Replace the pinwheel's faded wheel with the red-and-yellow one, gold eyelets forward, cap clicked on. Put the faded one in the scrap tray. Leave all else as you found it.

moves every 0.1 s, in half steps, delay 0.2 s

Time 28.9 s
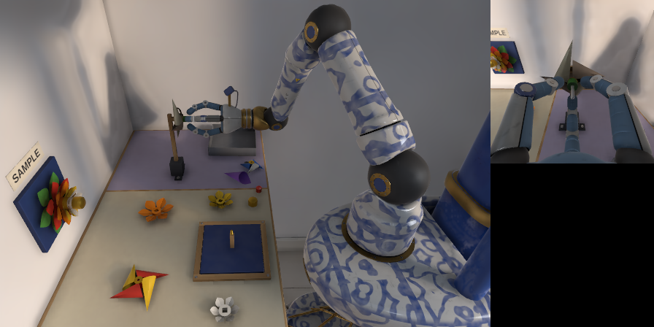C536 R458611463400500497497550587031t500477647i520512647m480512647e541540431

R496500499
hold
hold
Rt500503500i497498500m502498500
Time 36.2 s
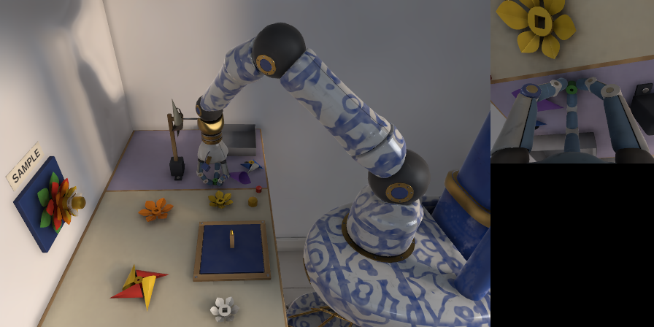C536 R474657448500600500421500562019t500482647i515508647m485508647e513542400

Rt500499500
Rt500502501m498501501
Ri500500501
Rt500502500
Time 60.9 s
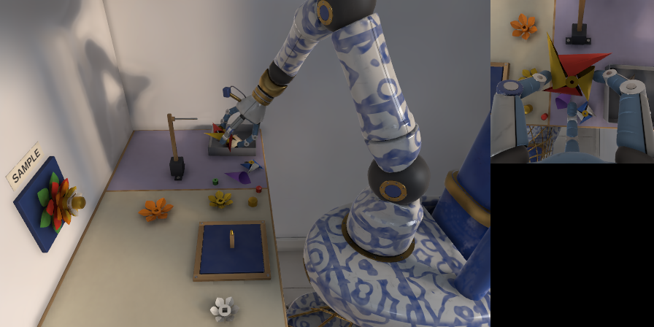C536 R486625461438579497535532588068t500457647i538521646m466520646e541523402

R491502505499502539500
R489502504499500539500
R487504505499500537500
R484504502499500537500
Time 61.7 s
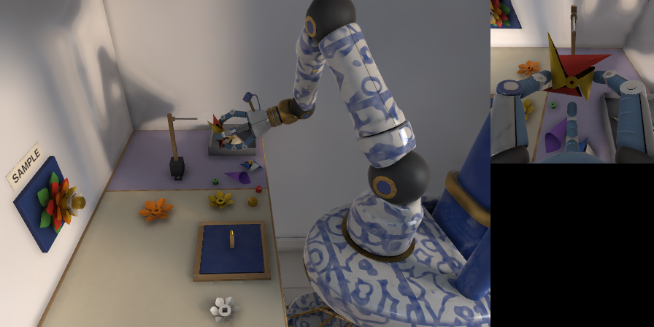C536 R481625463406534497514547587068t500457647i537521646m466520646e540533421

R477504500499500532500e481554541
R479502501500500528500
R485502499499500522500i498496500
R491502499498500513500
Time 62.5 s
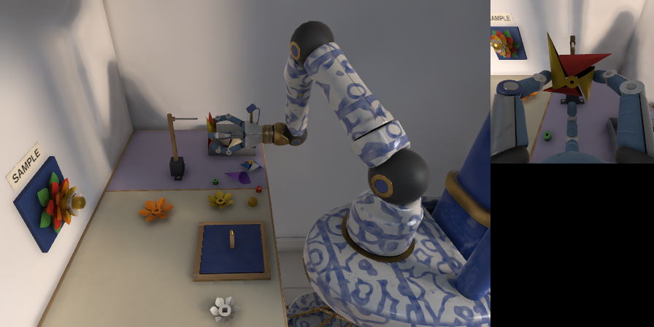C536 R474625463400500497498550587068t500457647i537521646m466520646e535549435

R498490501
R498478501
R492466501499498498500
R484462502
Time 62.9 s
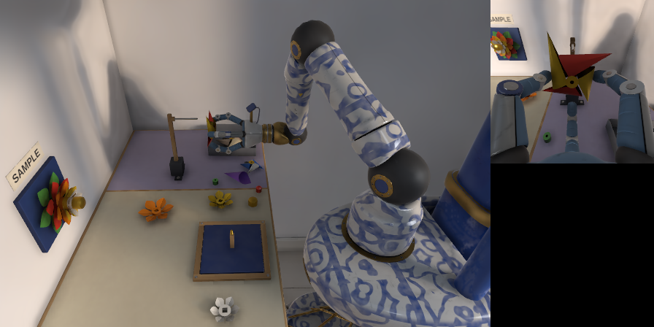C536 R474623463400500497498550587068t500457647i537521646m466520646e536549435

R477470502500498500500
R473482501500498500500
R477492500
R483496500
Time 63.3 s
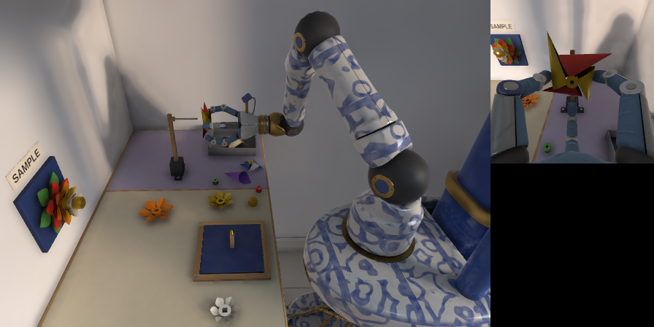C536 R470617463400501496497550587068t500457647i538521646m466520646e537543431

R489498500
R494500500
hold
hold
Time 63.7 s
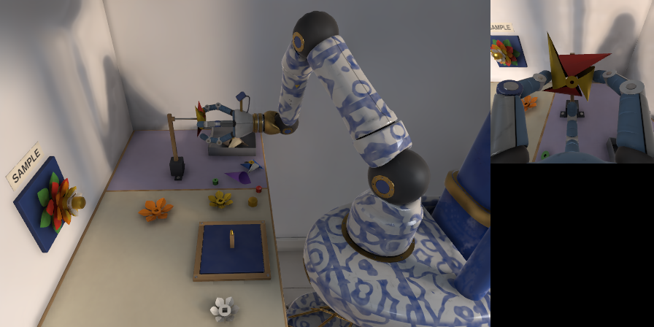C536 R466616463400501496497550587068t500457647i537521646m466520646e536543430

R496500499
R491500499
R480500499
R472500500
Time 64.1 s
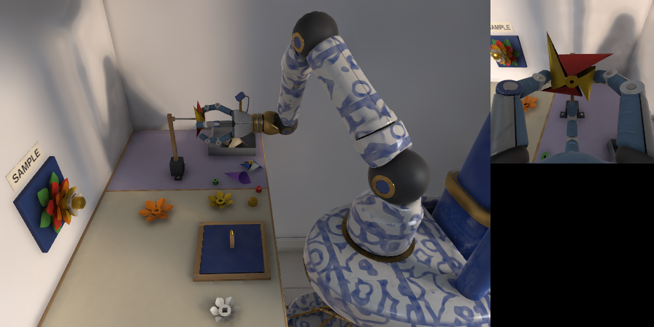C536 R466616463400500496497550587069t500456647i538522647m466520646e535543430

R464500500
R457500499
R455500499
R460500500
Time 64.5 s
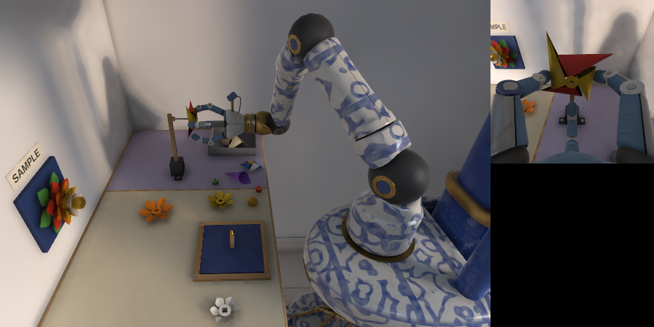C536 R459616463400500496496550587069t500456647i538522647m466520646e533544429

R470500498
R480498499t500504499i498497499
R492500501t500501500i499499500
R498500501t500499500i501500500
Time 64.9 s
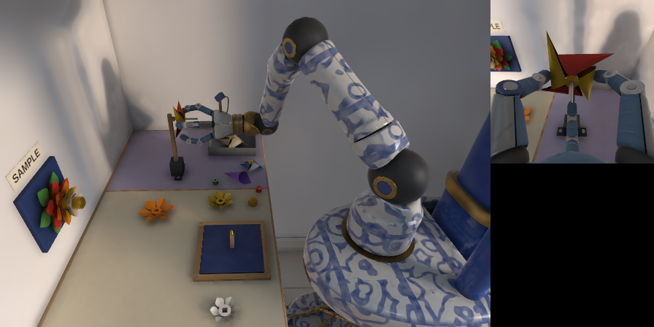C536 R451616463400500496496550587070t500455647i538522647m466520646e530546428

Rt500498500i501500500m499501500
Rt500498500i502501500m498501500
Rt500498500i502501500m497502500
Rt500495500i505503500m493504500
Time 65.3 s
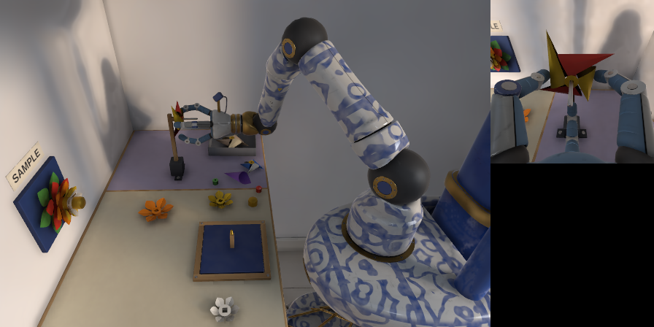C536 R450616463400500496497550587072t500453647i539523647m465520646e530546428

Ri504502500m492505500
Rt500498500
hold
Rm498501501
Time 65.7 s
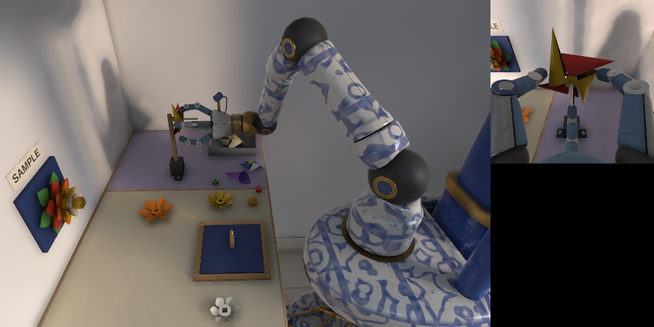C536 R450616463400500496497550587084t500448647i543525647m458524646e530546428

hold
hold
hold
hold
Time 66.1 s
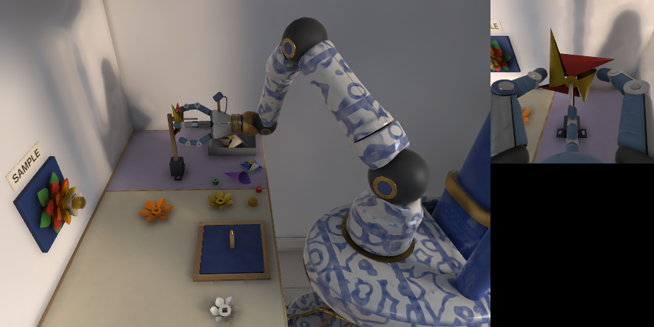C536 R450616463400500496497550587086t500449647i544525647m455526647e530546428

hold
hold
hold
hold
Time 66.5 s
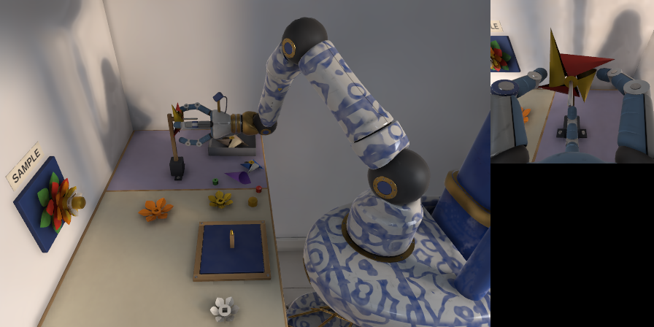C536 R450616463400500496497550586086t500449647i544525647m455526647e530546428

R506500500
R517500500
R534498500
R549498501t500503500i498498500m502499500
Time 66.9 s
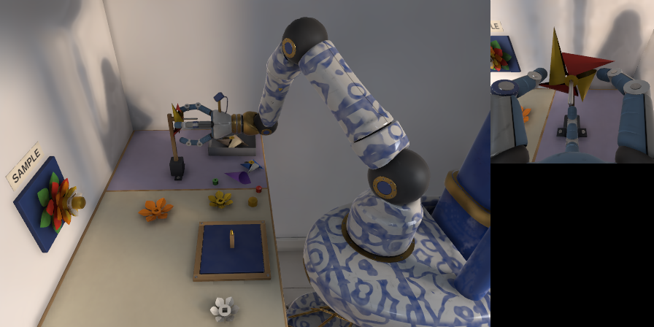C536 R451616463400500496497550586086t500449647i544525647m455526647e530546428

R562498501502498499500t500508500i493496500m507496500
R567500503503494497500t500512500i490494500m510494500
R560500501505488492500t500512500i490494500m510494500
R547498500508484486500t500512500i490494500m511494500
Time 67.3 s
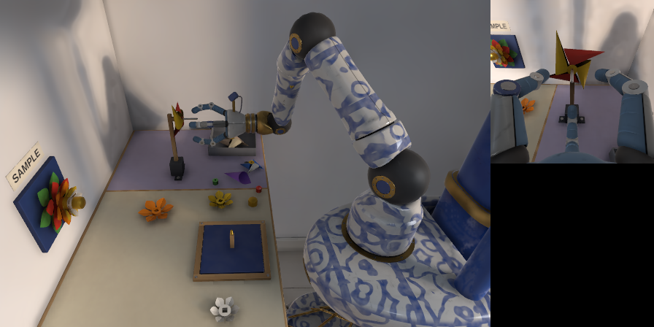C536 R463616463400501495496549587076t500454647i540523647m459523647e534544429

R529498498511480483500t500513500i489494500m511494500
R518500498514476480500t500513500i489494500m511494500
R512500498517472477500t500506500i495498500m505497500
R511500496517472477500t500504500i495497500m505497500
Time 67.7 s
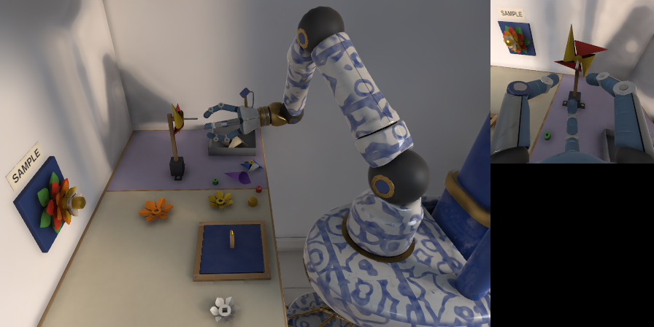C536 R472616463402513483490544589046t500471647i527515647m472516647e538541429

R511502494518474479500t500504499i496498499m504497499
R508502493518474480500t500505498i495497498m505497498
R507504491518474480500t500500499i499499500m502499500
R507506491520474478500t500498501
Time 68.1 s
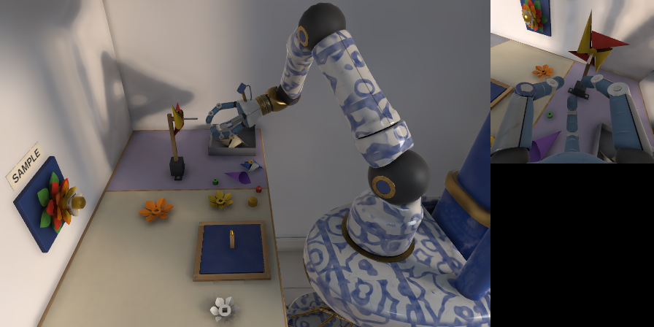C536 R475617461411532467478534592031t500478647i521512646m479512647e538539426

R507506491520476480500t500498501e482496481
R507508489520476480500
R506510487522476479500
R504512488522476479500
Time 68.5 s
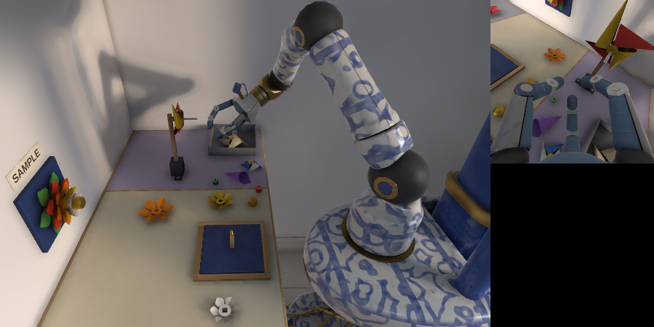C536 R477619459425550458465524591031t500477647i520512646m480512647e535537423

R502514487523476481500
R502516487523478481500
R502518487525478480500
R500520487527478480500
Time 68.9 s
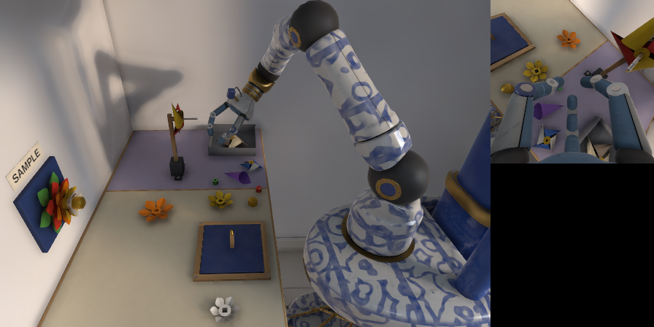C536 R478623456441568456452515587031t500477647i520512647m480512647e532536418

R499522485526480478500
R496524484526482478500
R495528485527482480500
R493530486527482480500
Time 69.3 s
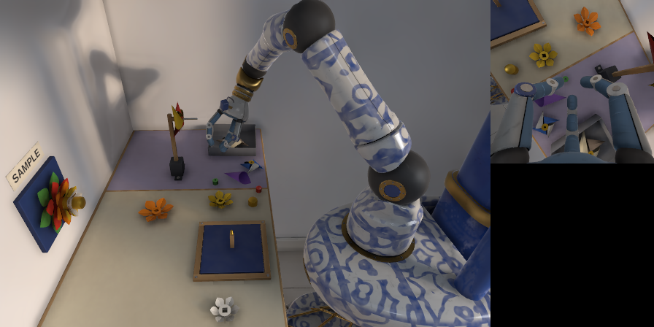C536 R479628453460584463441507580031t500477647i520512647m480512647e528535411

R491532488527482480500
R490536489528484477500
R487540488528484477500
R486542486527484480500
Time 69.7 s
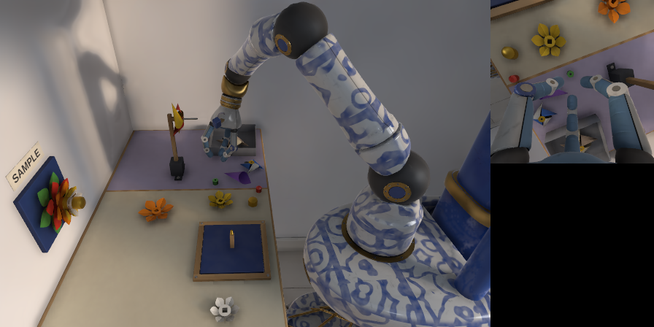C536 R477635451478595477431502572031t500477647i520512647m480512647e523535404

R485540488525486480500
R488536491521488482500
R492524495515492488500
R494516496510496492500
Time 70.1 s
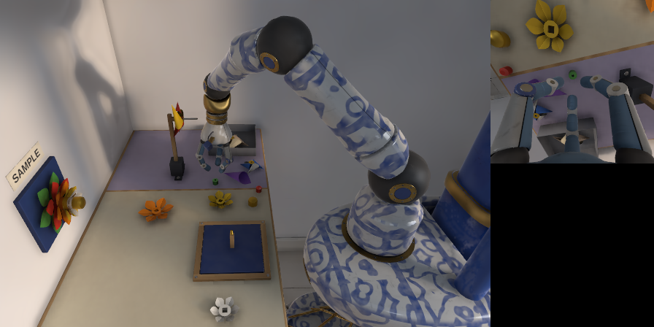C536 R475644448495600494424500564031t500477647i520512647m480512647e515538395

R497508499505498496500
hold
hold
hold
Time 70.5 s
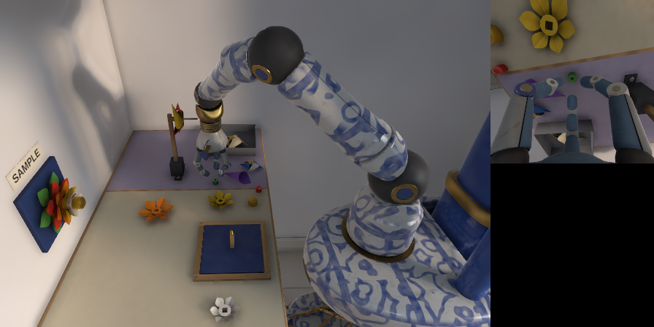C536 R474648448500600500422500562031t500477647i520512647m480512647e511541391

hold
R500504500
R500512500
R500524500
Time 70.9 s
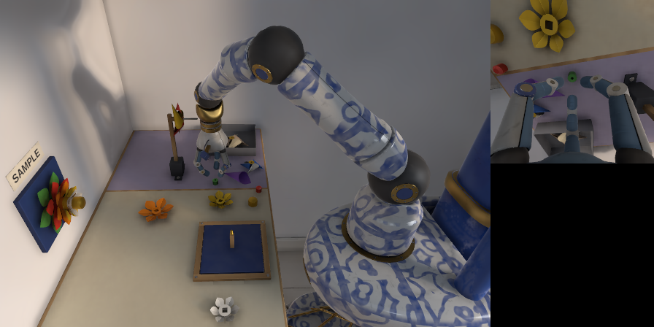C536 R474648448500600500422500562031t500477647i520512647m480512647e511541391

R502532499e485518501
R502534499
R500528500
R500518500
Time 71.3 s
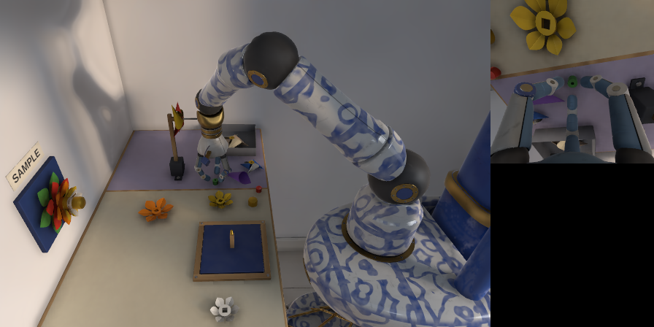C536 R474653448500600500422500562031t500477647i520512647m480512647e509544391

R500508500
R500502500
hold
Rt500503500i498499500m503498500
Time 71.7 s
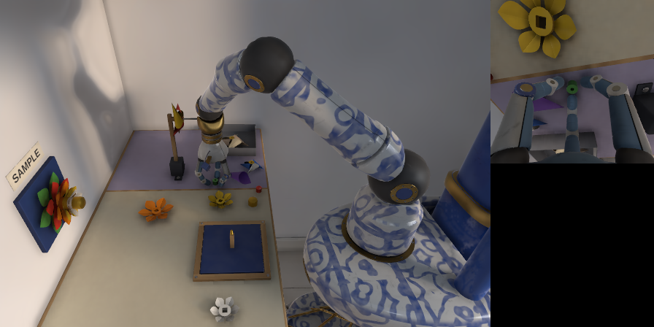C536 R474657448500600500422500562031t500477647i520512647m480512647e508546392

Rt500505500i496498500m505497500
Rt500505500i496498500m505497500
Rt500505500i496498500m505497500
Rt500505500i496498500m505497500
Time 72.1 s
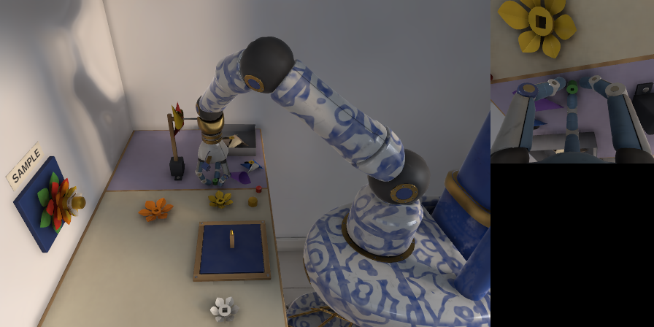C536 R474657448500600500422500562024t500480647i518510647m483510647e508546392

Rt500505500i496497500m505497500
Rt500505500i496497500m505497499
Rt500502499i497498499m504498498
Rt500506496i492495495m509495494
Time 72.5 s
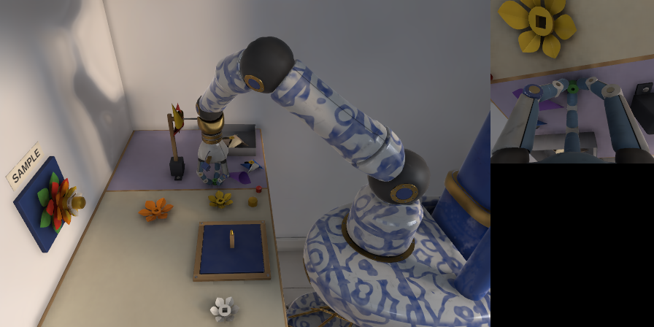C536 R474657448500600500422500562014t500485647i515508647m488507648e508546392

Rt500510494i486493491m514492491
Ri486493492
Rt500510495
hold
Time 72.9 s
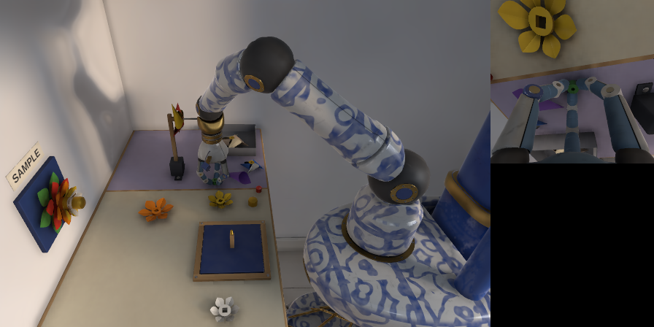C536 R474657448500600500422500562012t500487646i514508646m489506646e508546392

hold
hold
hold
hold
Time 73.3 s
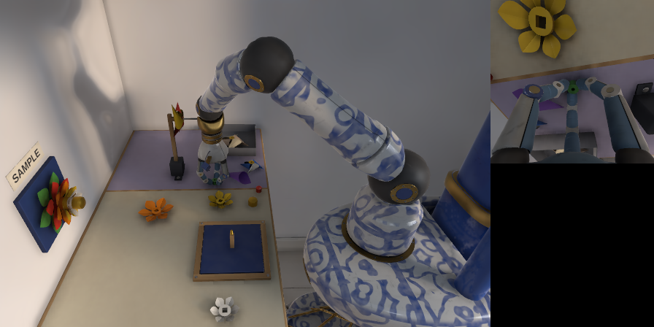C536 R474657448500600500422500562012t500487646i514508646m489506646e508546392

hold
R500494500
R502486499
R505474502499502503500
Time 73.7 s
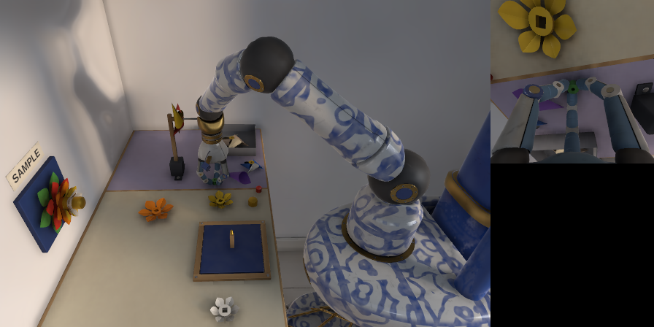C536 R474657448500600500422500562012t500487646i514508646m489506646e508546392

R510462505495504504500
R515456505488506509500
R517454506482508515500
R516460509477512519500
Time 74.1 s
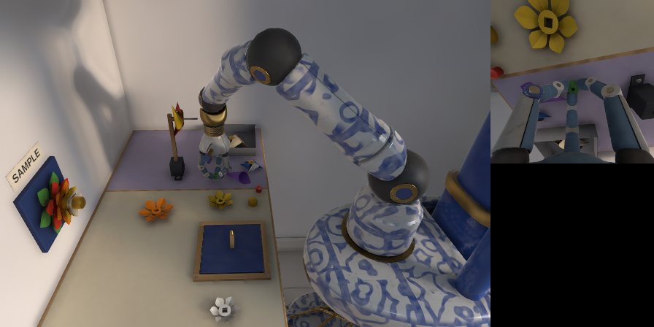C536 R475650449497600497423500564012t500487646i514508646m489506646e511543392

R512466510475516520500
R510472509473516520500
R512474509472516523500
R509476507472516523500
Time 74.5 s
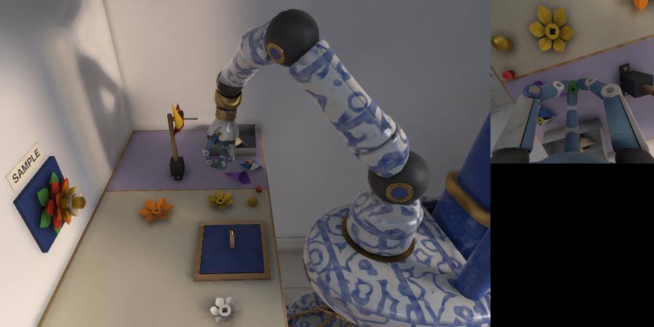C536 R478642450482597482430501571012t500487646i514508646m489506646e519537400

R507478508473518520500
R506480511473518520500
R506480511473518520500
R506480511473520520500
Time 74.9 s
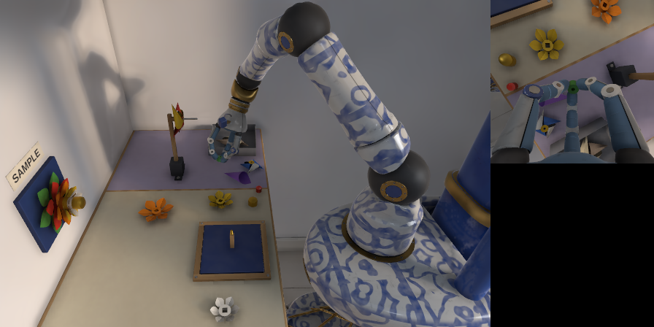C536 R479636452464587467439505579011t500487646i514508646m489506646e525535409

R505480509473520520500
R503482509475522520500
R501484508476522522500
R501484508476522522500
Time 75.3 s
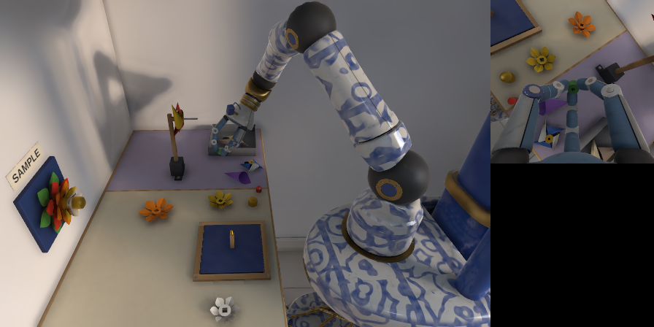C536 R480631453446572457450513586011t500487646i514508646m489506646e530537417

R502486510478524521500
R499488509480524520500i486493492m512494493e509508520
R496488508478524521500
R495488510480524520500
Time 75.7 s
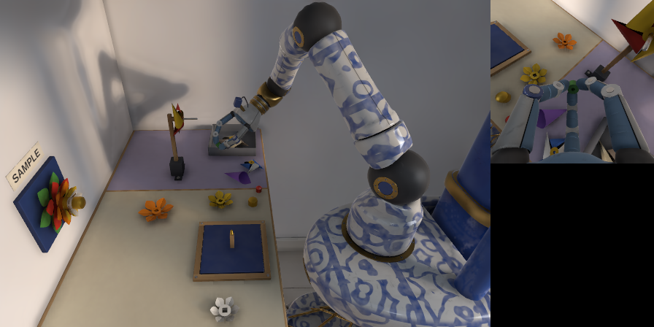C536 R480628456428555458463521590011t500487646i514508646m489506646e534538423

R497488510480526520500
R495490508480526520500
R493492511482526521500
R493492511482526521500
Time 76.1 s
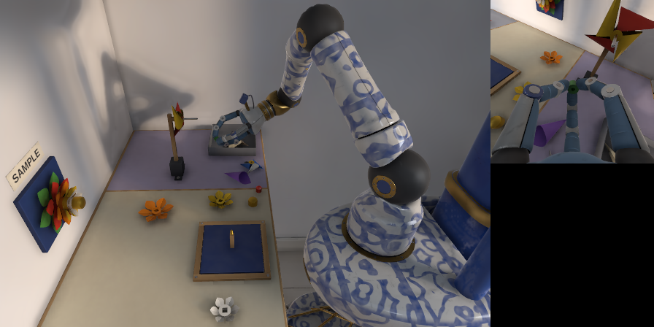C536 R478625458414537465476531592011t500487646i514508646m489506646e537539427

R493492509482526521500
R491494510483526523500
R489496510485524523500
R488496509486524520500
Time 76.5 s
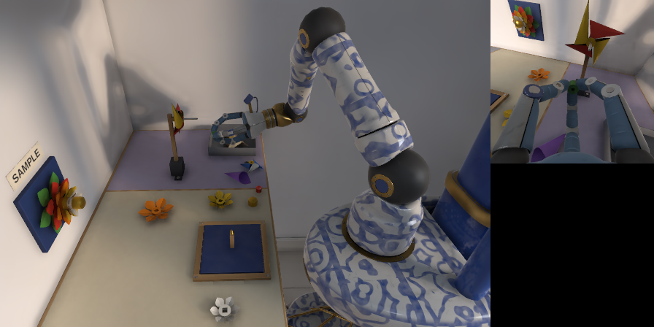C536 R476622461404518480489541590011t500487646i514508646m489506646e539541431

R489498506489520517500
R493498505492514514500
R498498505495510508500
R498500501
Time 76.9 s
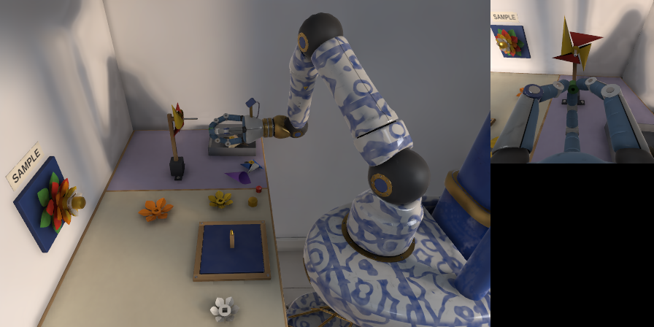C536 R474621463400503495497549587011t500487646i514508646m489506646e539545434

hold
hold
hold
hold
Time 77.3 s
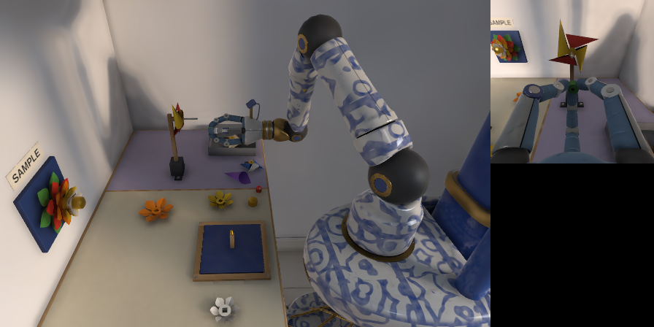C536 R474621463400500498498550587011t500487646i514508646m489506646e539546435

hold
R500488500
R497474499
R490462497
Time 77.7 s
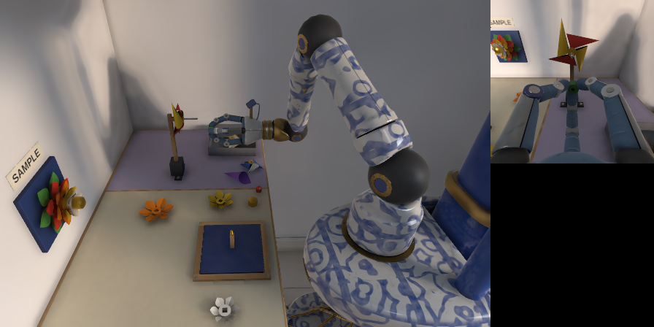C536 R474621463400500498498550587011t500487646i514508646m489506646e539546435

R480456499501500502500
R474466499
R472482500
R476494498
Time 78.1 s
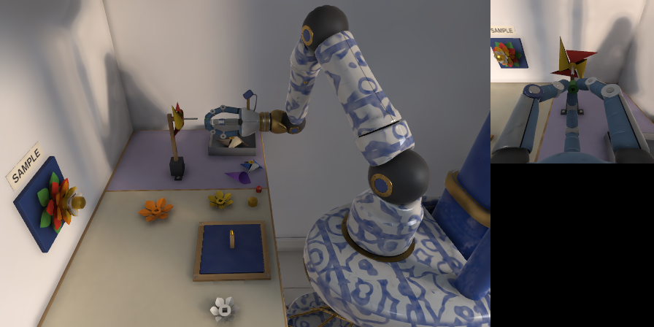C536 R471613463400499498498550587011t500487646i514508646m489506646e540541431

R482498498
R489500500
R494500500
hold
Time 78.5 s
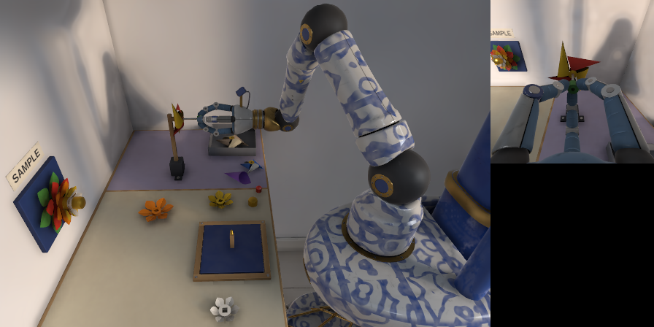C536 R466611463400499497497550587011t500487646i514508646m489506646e539540429

hold
hold
hold
R496500499
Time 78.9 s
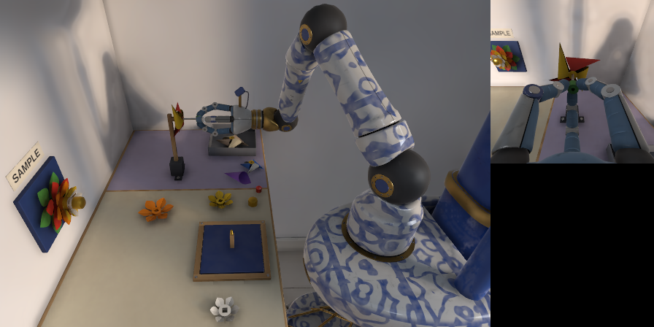C536 R465611463400499498498550587011t500487646i514508646m489506646e539540429

R492500501
R483500500
R474500499t501510495i485492492m512495494
R468500499
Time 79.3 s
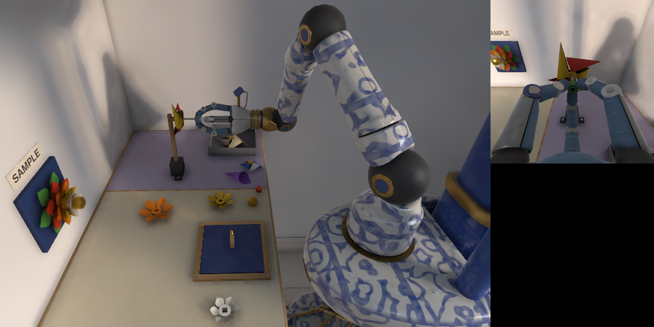C536 R464611463400499498497550587011t500487646i514508646m489506646e538540429

R468500499
R475500501
R483500500t501507497i489494494m509495496
Rt500503499i496498498m503498499
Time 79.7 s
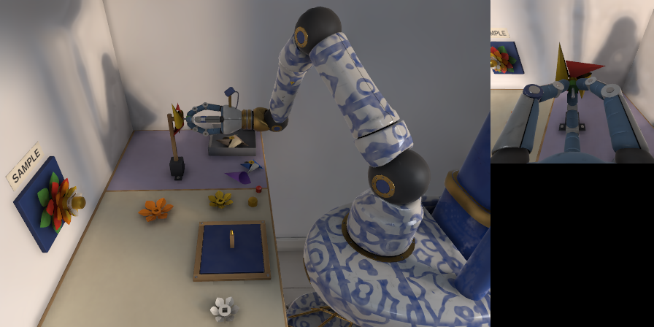C536 R458611462400499497497550587012t500487646i514507646m489507646e536541428

Rt500499500i501500500m499500500
Rt500499500i501501500m499501500
Rt500498500i501501500m499501500
Rt500498499i501501499m498501499
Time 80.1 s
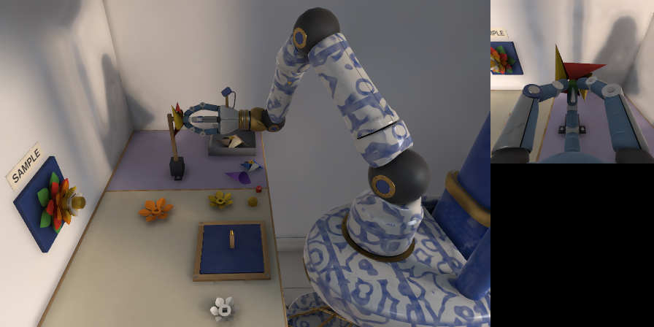C536 R456611462400499498497550587015t500485647i515508647m488507647e535541428

Rt500495500i504503500m494504500
Rt500495500
Ri502502500
Rt500498500m498501500
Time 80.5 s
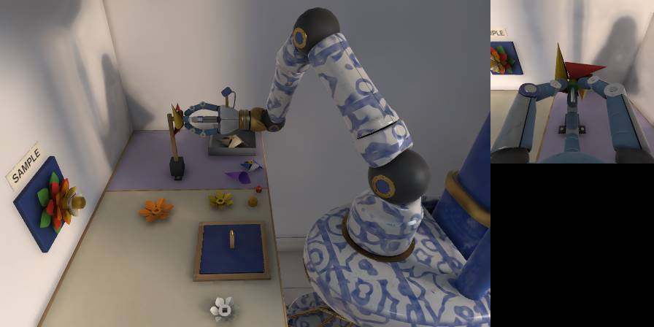C536 R456611462400499498498550587022t500481646i518510646m484509647e535541428

hold
hold
Rm499500500
Ri500500501
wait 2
R506500500
R515500501
R532498501
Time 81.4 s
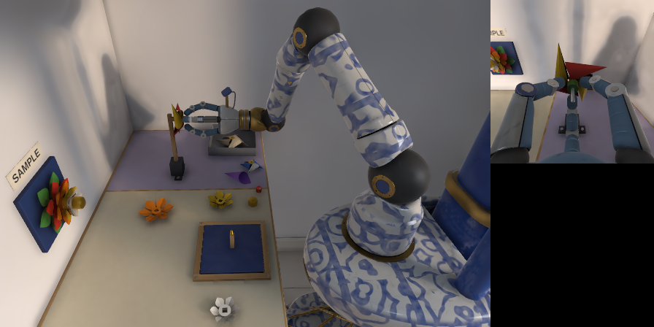C536 R456611462400499498498550587028t500478646i519511647m481511647e535541428

R549500501t500497500i502501500m498501500
R568502505t500492500i507504500m493504500
R580504509501498496500t500487500i512507500m488507500
R579506512504496488500t500486500i513507500m488507500
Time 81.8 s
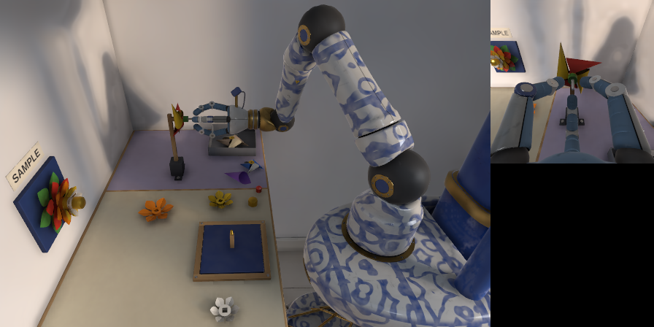C536 R465612463400499498498550587031t500476646i520512647m480512647e538540428

R570508511508494482500t500491500
R553508511511492477500
R540508511512492470500m498501500
R533508509515492465500
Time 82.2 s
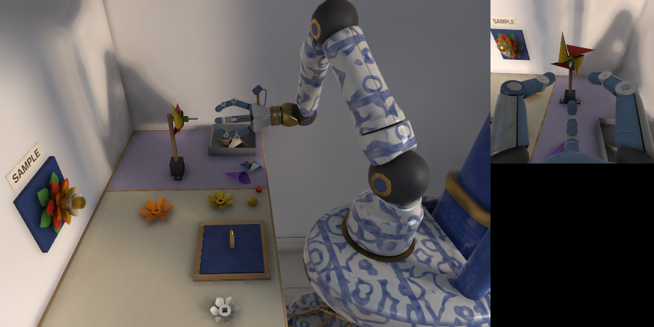C536 R481614465401510495500546589060t500462646i533519647m468519647e544537429

R528508507515490465500
R524510508513490465500
R525512510513490465500
R524514508513490465500
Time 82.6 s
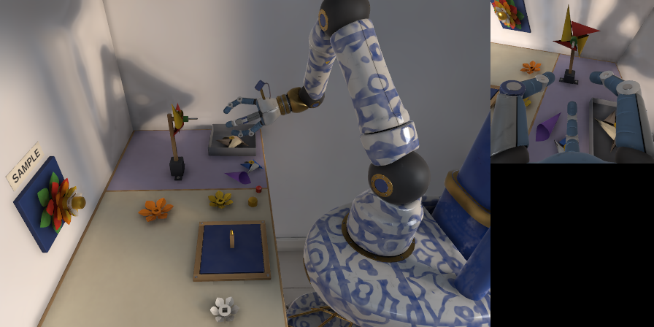C536 R488616467407534491504536593062t500461647i534519647m467519647e547531423

R524514508513490465500
R524516508513490465500
R522518507512490464500
R520522508512490464500
